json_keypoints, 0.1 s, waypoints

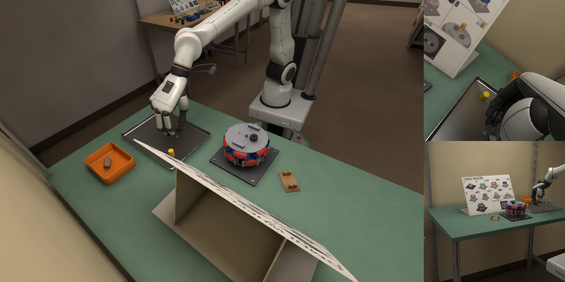R 663 -194 58, 0 0 -100, 99 -11 0, 14, tips 22 50 176, 33 85 178, 9 85 177, -14 60 80, -31 59 73. Camera 1068 231 555, -59 -40 -71, -52 85 -5
{"arm": {"points": [663.3, -194.3, 177.5, 646.4, -192.6, 57.5, 679.7, -196.3, 57.5], "thumb": [21.7, 50.0, 175.7], "index": [33.2, 84.9, 177.5], "middle": [8.5, 84.8, 177.1], "ring": [-14.4, 59.8, 80.3], "little": [-31.0, 59.5, 72.7]}}

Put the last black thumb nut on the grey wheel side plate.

{"arm": {"points": [661.1, -182.9, 216.3, 650.8, -181.6, 96.3, 670.9, -184.3, 96.3], "thumb": [21.7, 60.0, 172.7], "index": [32.2, 79.9, 175.5], "middle": [8.4, 79.9, 175.0], "ring": [-14.4, 61.6, 79.5], "little": [-30.4, 59.4, 72.5]}}
